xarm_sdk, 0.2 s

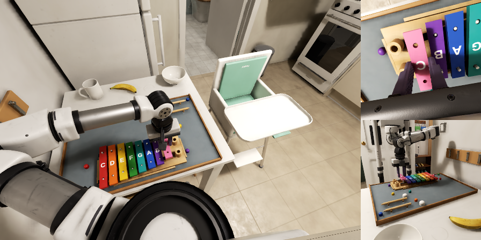R 561 4 97, 0 0 -100, -16 99 1, 27. Base. Camera 245 -11 646, 61 -9 -79, -14 -99 0
arm.set_servo_cartesian([561.1, 4.4, 96.5, 179.7, -0.1, -170.7])
arm.set_gripper_position(206)
base.move(0.0, 0.0, 0.0)

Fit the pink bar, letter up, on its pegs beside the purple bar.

arm.set_servo_cartesian([560.8, 4.0, 95.7, 179.8, -0.2, -170.7])
arm.set_gripper_position(0)
base.move(-0.1, 0.0, 0.0)
